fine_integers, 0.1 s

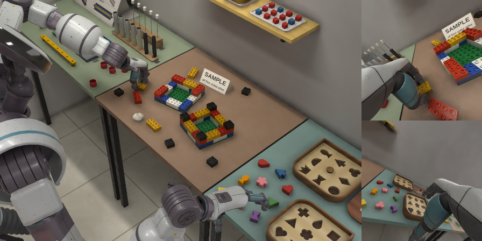R 599 -497 187, 37 -4 -93, 92 -11 37, 119, tips 21 -14 152, 30 130 154, 6 130 155. L 661 393 23, 0 0 -100, -84 -54 0, 26, tips 22 -35 152, 30 -81 154, 6 -81 154. Base. Camera 95 -1107 1281, 34 65 -68, 89 -46 -1
59862,-49689,18688,21179,18809,3674,11900,2134,-1362,15190,2992,12962,15359,577,13030,15450,66136,39278,2250,-27527,15105,-24,2556,2188,-3494,15235,2992,-8113,15380,558,-8068,15414,0,0,0

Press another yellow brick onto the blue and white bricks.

59852,-49692,18700,21178,18808,3676,11900,2125,-1353,15192,2996,12954,15362,572,13023,15453,66264,39007,4550,-27524,15104,-29,1059,2349,-5938,14414,2962,-6454,14878,595,-7006,15029,19,0,1
